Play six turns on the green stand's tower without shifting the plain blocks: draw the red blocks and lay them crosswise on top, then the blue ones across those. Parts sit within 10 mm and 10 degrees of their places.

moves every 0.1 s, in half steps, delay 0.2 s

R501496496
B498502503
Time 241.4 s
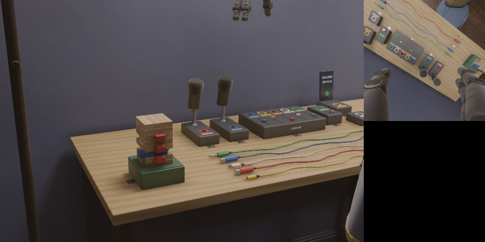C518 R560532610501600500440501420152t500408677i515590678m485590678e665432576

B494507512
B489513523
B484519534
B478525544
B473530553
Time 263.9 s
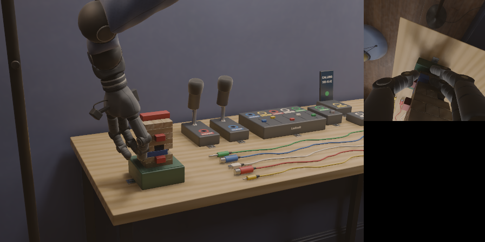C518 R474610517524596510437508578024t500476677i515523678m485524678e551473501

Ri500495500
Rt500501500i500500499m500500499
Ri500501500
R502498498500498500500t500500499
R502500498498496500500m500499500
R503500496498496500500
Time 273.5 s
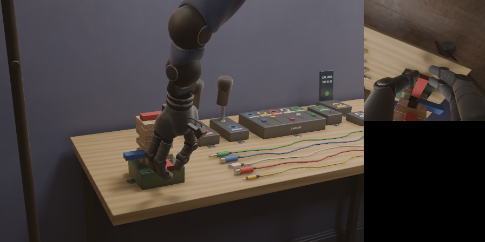C518 R497615503490597524424508435020t500477677i515520678m485521678e580455508

R502498498500496502500t500506498i500496499m500495499
R504498499500496502500t500509497i500493498m500492498
R504498499500496502500
Rt500508497i500495498m500491497
Ri500497499m500490497
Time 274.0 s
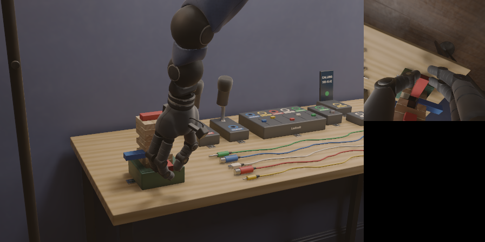C518 R497615503488596523426507433014t500480676i515514676m485521678e581455509

Rm500489497
Rt500507498
hold
R503496496
R505496493
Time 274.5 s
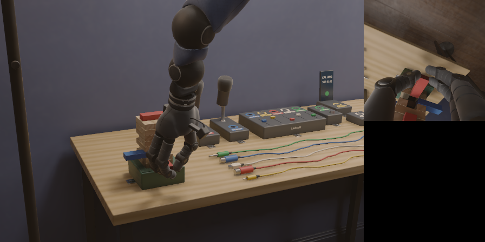C518 R497615503488596523426507433013t500481676i515511675m485521679e582455509

R507496485e496502499
R510496478e496500499
R514490468500502500500e497496495
R516478460500504500500e498488489
R504452468500510500500e501476482
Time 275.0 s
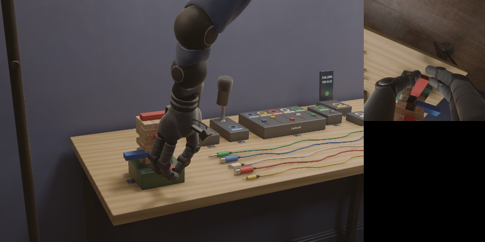C518 R499614498488597523426507433013t500481676i515511675m485521679e581454508

R493426480500518500500m500488496e506464477
R486410487500524500500e509458471
R483402491500528500500e508458467
R481398492500528500500e513476486
R481398494500528498500e514492501
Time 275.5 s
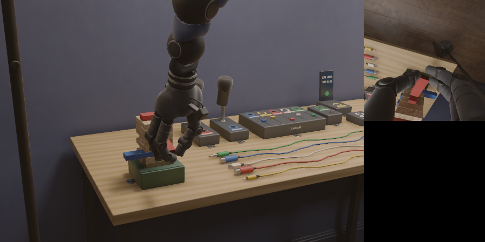C518 R497595493491596525415506448012t500481676i515511675m485521679e584442500

R480404498500528498500e505504505
R475410501502528498500e495506503
R467430504502532498500
R458456508502534498500
R449478513502534500500
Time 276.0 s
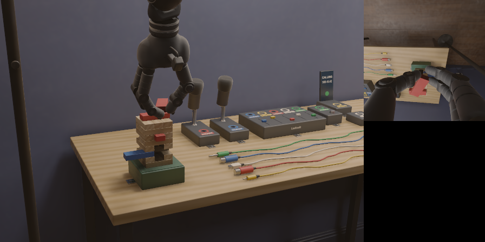C518 R488569493500596527403507477012t500481676i515511675m485521679e585440499

R448490519502536500500
R450496525500536500500
R456496528500536500500
R464496532502536500500
R469498535502534500500
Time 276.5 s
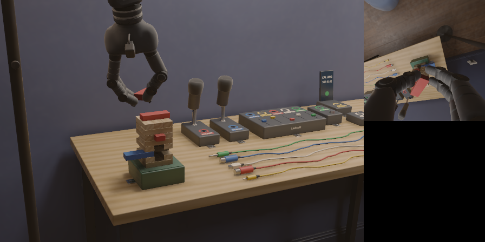C518 R476568499509596526401507508012t500481676i515511675m485521679e570442491

R475498538502534500500e449516476
R480498543502534500500e452516475
R483496546502534500500
R489500549502536500500
R492500551502536500500
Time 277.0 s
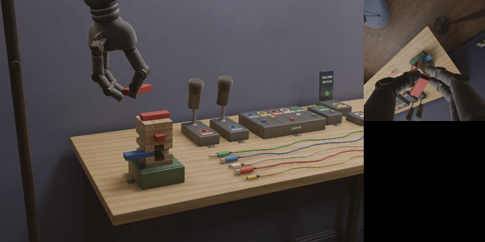C518 R468568511518596522409508541012t500481676i515511675m485521679e558446486

R494498554502534500500
R496498552502534498500
R495498548500532498500m500487495e454532483
R497498536500524500500e463520481
R500496522502516500500e473514483
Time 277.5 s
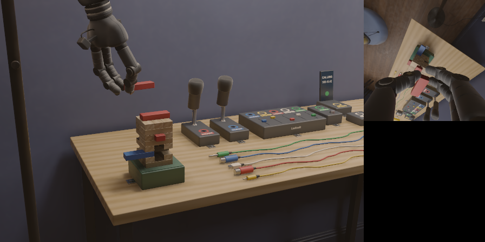C518 R466569526525596515428508569012t500481676i515511675m485520678e549454484

R504494509
hold
hold
R502498498
hold
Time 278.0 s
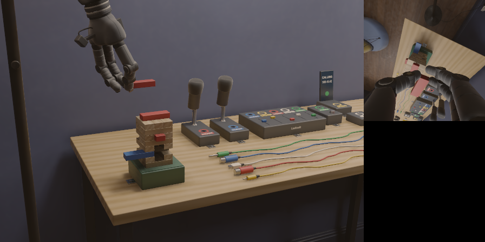C518 R466568529526596514433508574012t500481676i515511675m485520678e547454483

hold
hold
R505502497
R505512497
R506524499502502502500
R509534498501502504500
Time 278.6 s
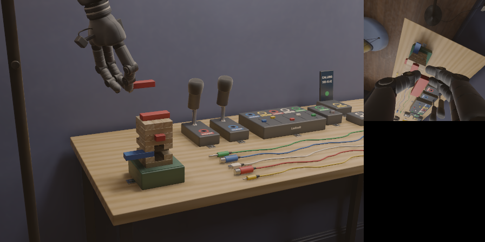C518 R466570529526596514433508574012t500481676i515511675m485520678e547455483

R511540498
R511540498500500502500
R507534497
R505528497500502502500
R505526497
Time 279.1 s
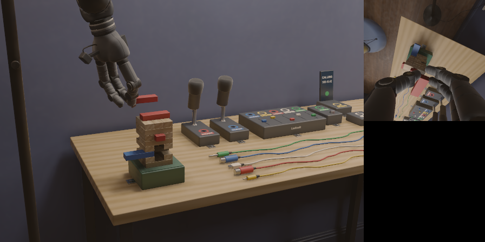C518 R468581529525596514433506574012t500481676i515511675m485520678e549459490

R504522499500500502500
R504516501
R504510499t500505499m500490497
Rt500502500m500497499
R503498496t500499500i500501500m500501500
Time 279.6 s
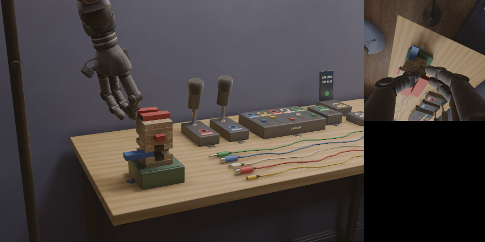C518 R468588529524596514434506575013t500481676i515511675m485520678e550463492

Rt500498499i500502500m500502500
Rt500497499i500504500m500503500
R502496498t500496500i500505501m500504500
Rt500497500i500504500
Ri500507501m500501499
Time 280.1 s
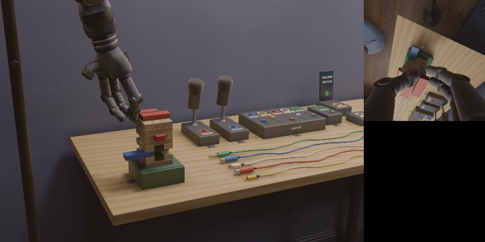C518 R468588529524596514434506575018t500477676i515514675m485523678e550463493

Ri500507501
Ri500506502m500499500
Rt500499500i500504501
Ri500503501
hold
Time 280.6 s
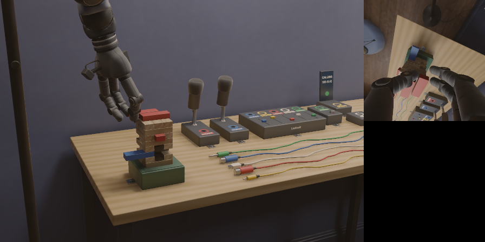C518 R468588529524596514434506575026t500475676i515523677m485525678e550463492

hold
R495494493500494500500
R490492488500486500500
R490490478500478500500
R494492468500470500500
R500494465498464500500
